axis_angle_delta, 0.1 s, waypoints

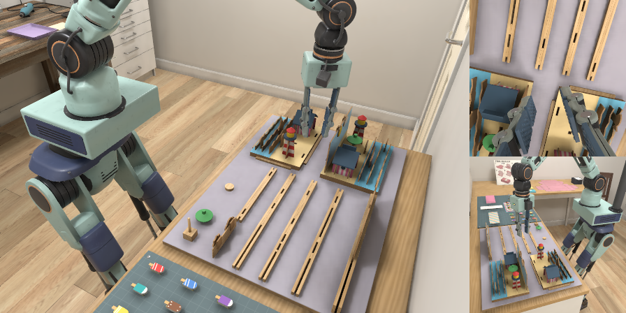R 540 206 178, 0 1 -100, -89 -47 0, 36. Base. Camera 718 -564 662, -37 71 -60, 88 47 1

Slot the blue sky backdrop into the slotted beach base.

position: 7.8 -5.5 0.1; rotation: -0.02 0.01 -1.00 12.6
base: 0.0 0.1 0.0
